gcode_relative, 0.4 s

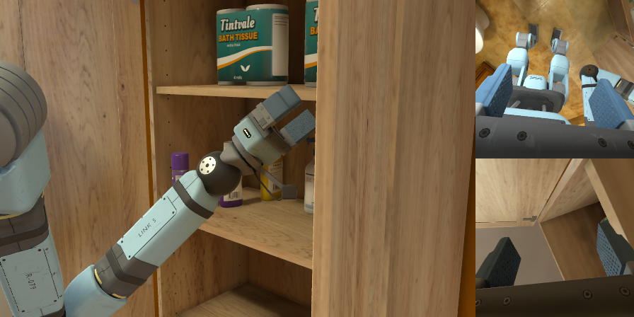R 232 -697 315, -6 -78 62, 80 -41 -44, 94. L 430 -47 310, 0 0 -100, 0 -100 0, 94. Camera -511 -592 378, 98 0 -19, -1 -100 -1

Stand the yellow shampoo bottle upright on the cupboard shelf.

T1 G91 G1 X23.5 Y8.8 Z-9.7 A-1.1 B15.4 C-6.3 S94.0
